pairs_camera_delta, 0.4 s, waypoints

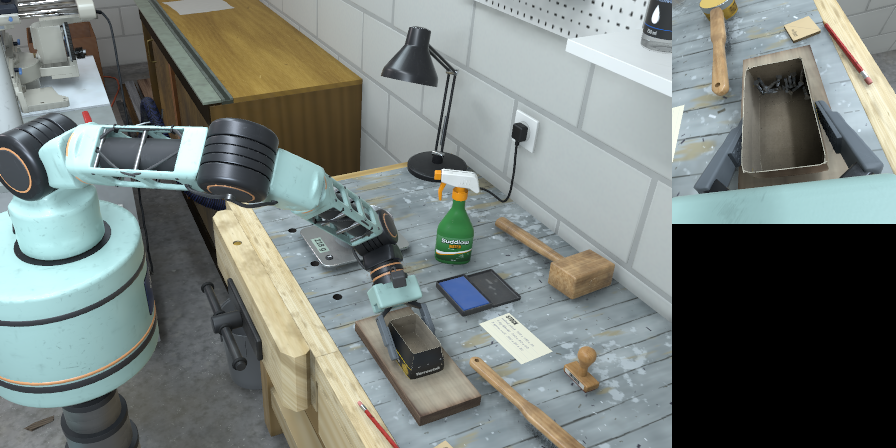R 142 227 1192, 31 91 -29, -92 20 -33, 72. Camera 1731, 0 -84 -53

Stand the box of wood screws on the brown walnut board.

position x=+0 y=+0 z=+0 rotation rx=-0.1 ry=+0.1 rz=-0.1 grip=+8
